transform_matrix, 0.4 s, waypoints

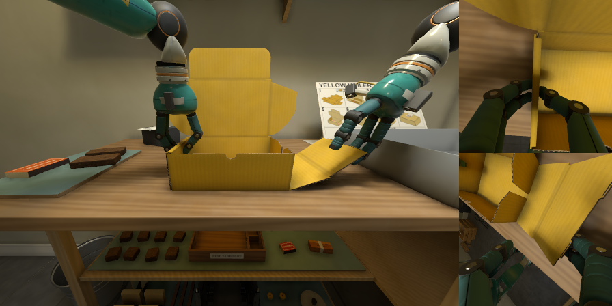R 493 -236 84, 0 50 -86, 48 -76 -44, 72, tips 0 -45 146, 12 45 146, -12 44 147. L 555 116 67, 15 3 -99, 0 -100 -3, 3, tips 0 10 144, 12 -10 145, -12 -10 146. Base. Head 0 17. Camera 195 0 169, 96 0 -30, 0 -100 0
right matrix: 0.877 0.480 -0.002 0.493 0.415 -0.757 0.504 -0.236 0.241 -0.443 -0.864 0.084; gripper: 0.072; thumb: 0.000 -0.045 0.146; index: 0.012 0.045 0.146; middle: -0.012 0.044 0.147
left matrix: 0.989 -0.001 0.149 0.555 -0.005 -1.000 0.025 0.116 0.149 -0.026 -0.989 0.067; gripper: 0.003; thumb: 0.000 0.010 0.144; index: 0.012 -0.010 0.145; middle: -0.012 -0.010 0.146
base: 0.000 0.000 0.000
head: -0.002 0.300

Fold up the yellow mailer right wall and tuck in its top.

right matrix: 0.751 0.661 -0.007 0.488 0.584 -0.659 0.473 -0.214 0.308 -0.359 -0.881 0.115; gripper: 0.081; thumb: 0.000 -0.050 0.146; index: 0.012 0.051 0.146; middle: -0.012 0.049 0.147
left matrix: 0.989 0.000 0.145 0.554 -0.007 -0.999 0.050 0.116 0.145 -0.051 -0.988 0.060; gripper: 0.000; thumb: 0.000 -0.016 0.129; index: 0.012 0.017 0.130; middle: -0.012 0.012 0.134
